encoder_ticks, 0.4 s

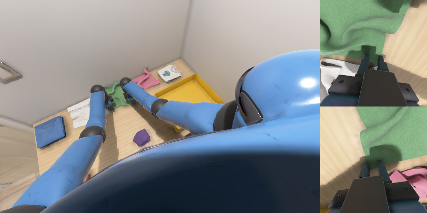R joints -19 35 45 0 -80 -65, 595 -39 18, 0 0 -100, 99 -11 0, 28. L joints -9 34 46 0 -80 -76, 616 131 18, 0 0 -100, -100 -8 0, 28. Torso joints 726. Base. Camera 87 -27 851, 40 -19 -89, -43 -90 0
1833,2446,2558,2048,1138,1311,28,1945,2439,2572,2046,1133,1183,28,726,0,0,2048

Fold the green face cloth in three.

1833,2461,2515,2048,1167,1310,28,1946,2452,2531,2047,1158,1183,28,726,0,0,2048
